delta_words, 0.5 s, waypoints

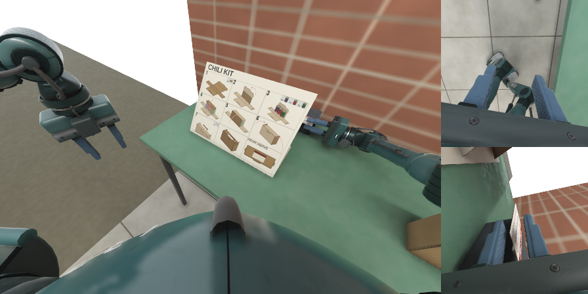R 371 409 500, -81 6 59, -5 -100 4, 25. L -280 286 252, 0 100 0, 78 0 63, 50. Base. Head 2 48. Camera 1287, 0 74 67, 100 0 0

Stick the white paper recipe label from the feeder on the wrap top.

R left 6 up 1 away 5 tipaway 0 close 25 L right 0 tipaway 0 B500500500 E499500
